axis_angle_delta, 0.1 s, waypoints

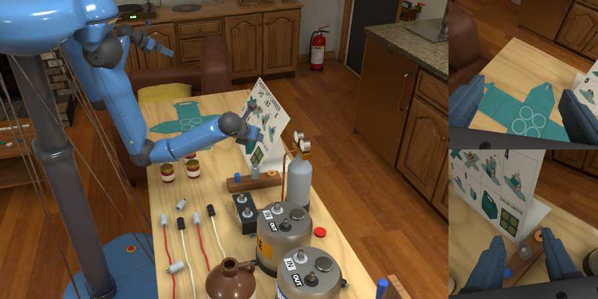R 519 -348 273, 67 38 -64, 49 -87 0, 46. L 511 374 393, 82 5 -57, 6 -100 0, 94. Base. Camera -190 -1363 1051, 41 72 -56, 85 -52 -5

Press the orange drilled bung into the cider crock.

right position: -0.1 -0.1 0.0; rotation: 0.27 -0.63 0.73 0.4
left position: -0.1 -0.2 0.1; rotation: -0.52 0.84 0.16 0.5
base: 0.1 0.1 1.9
